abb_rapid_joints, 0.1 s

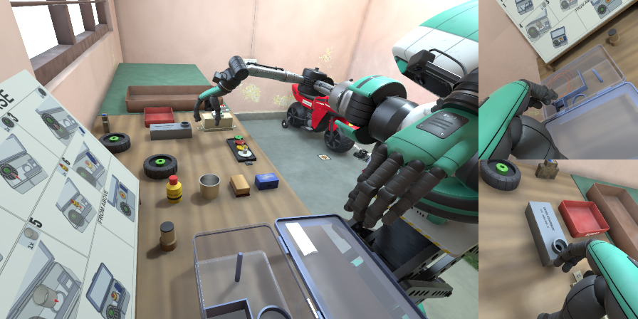R joints 114 101 -86 108 65 -77 61, 485 -551 89, 6 10 -99, 63 -77 -4, 68, tips 15 6 125, 24 88 126, 6 88 125, -10 40 66, -21 39 60. L joints 130 52 -69 131 89 -103 77, 422 115 238, -1 0 -100, -100 0 1, 96, tips 15 12 123, 21 -106 124, 4 -106 125, -13 -107 122, -28 -104 102. Torso joints 111. Base. Camera 737 279 452, -37 -77 -52, -92 39 8
T_ROB_R: MoveAbsJ [114.2,100.9,-85.8,108.5,65.5,-77.0,61.4], vmax, fine, tool0;
T_ROB_R: g_MoveTo 67.7;
T_ROB_R: Set_thumb [15.1,5.5,124.7];
T_ROB_R: Set_index [23.9,88.1,125.6];
T_ROB_R: Set_middle [6.2,88.4,125.2];
T_ROB_R: Set_ring [-10.1,40.0,66.1];
T_ROB_R: Set_little [-21.3,39.3,59.6];
T_ROB_L: MoveAbsJ [130.5,52.0,-69.2,130.8,89.3,-103.1,77.0], vmax, fine, tool0;
T_ROB_L: g_MoveTo 96.0;
T_ROB_L: Set_thumb [15.1,12.0,123.1];
T_ROB_L: Set_index [21.1,-105.7,124.2];
T_ROB_L: Set_middle [4.0,-106.3,125.3];
T_ROB_L: Set_ring [-12.5,-106.9,121.6];
T_ROB_L: Set_little [-28.1,-104.5,102.2];
Set_torso [111.3];
Set_base [0.0,0.0,0.0];

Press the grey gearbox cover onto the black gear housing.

T_ROB_R: MoveAbsJ [113.0,93.2,-85.1,101.1,60.9,-82.3,69.5], vmax, fine, tool0;
T_ROB_R: g_MoveTo 67.3;
T_ROB_R: Set_thumb [15.2,5.6,124.7];
T_ROB_R: Set_index [23.6,88.3,125.6];
T_ROB_R: Set_middle [6.2,88.6,125.2];
T_ROB_R: Set_ring [-10.2,39.9,65.9];
T_ROB_R: Set_little [-20.9,39.3,59.6];
